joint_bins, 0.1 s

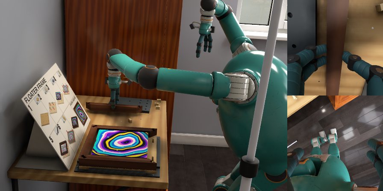R joints 146 83 -69 129 -42 101 5, 281 -177 283, 0 0 -100, -17 -99 0, 113, tips 0 -65 145, 12 64 147, -12 65 146. L joints 110 43 -74 65 -88 91 152, 624 121 49, 0 0 -100, -28 96 0, 21, tips 0 19 144, 12 -20 146, -12 -20 146. Torso joints 402. Base. Camera -13 1618 736, 29 -89 -36, -94 -33 5

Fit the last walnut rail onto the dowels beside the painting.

128 128 128 128 128 128 128 227 128 128 128 128 128 128 128 128 128 131 137 131 139 131 134 122 14 128 128 128 128 128 128 128 128 128 128 128 128 128
